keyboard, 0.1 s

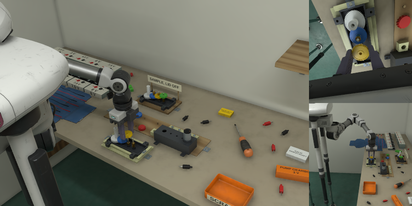R -155 818 1055, 0 100 -1, 60 1 80, 36. Camera 892, -3 55 84, 100 6 0

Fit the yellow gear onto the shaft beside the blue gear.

> f3 x6
